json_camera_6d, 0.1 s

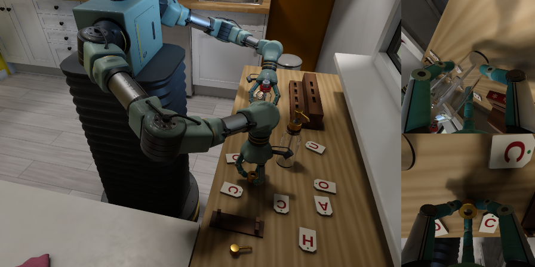R 169 134 880, 3 77 64, -71 46 -53, 30, tips 0 -23 146, 20 12 146, -20 12 146. L 256 -115 1140, -19 98 -4, 20 8 98, 58, tips 0 33 144, 35 -18 146, -35 -18 146. Base. Camera 701, 0 -77 -64
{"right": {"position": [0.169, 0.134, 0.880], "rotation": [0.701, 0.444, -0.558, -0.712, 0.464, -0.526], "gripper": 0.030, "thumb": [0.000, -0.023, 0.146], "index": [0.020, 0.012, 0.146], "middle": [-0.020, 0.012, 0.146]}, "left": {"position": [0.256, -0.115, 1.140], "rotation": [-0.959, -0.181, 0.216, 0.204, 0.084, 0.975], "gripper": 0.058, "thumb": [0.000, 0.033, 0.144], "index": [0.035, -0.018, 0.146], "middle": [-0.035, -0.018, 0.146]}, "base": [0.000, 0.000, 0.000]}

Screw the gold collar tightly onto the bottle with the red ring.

{"right": {"position": [0.173, 0.080, 0.865], "rotation": [0.803, 0.215, -0.556, -0.549, 0.630, -0.549], "gripper": 0.016, "thumb": [0.000, -0.010, 0.140], "index": [0.003, 0.002, 0.137], "middle": [-0.004, 0.002, 0.137]}, "left": {"position": [0.256, -0.115, 1.140], "rotation": [-0.959, -0.180, 0.217, 0.205, 0.086, 0.975], "gripper": 0.043, "thumb": [0.000, 0.027, 0.142], "index": [0.017, -0.011, 0.141], "middle": [-0.017, -0.010, 0.141]}, "base": [0.000, 0.000, 0.000]}
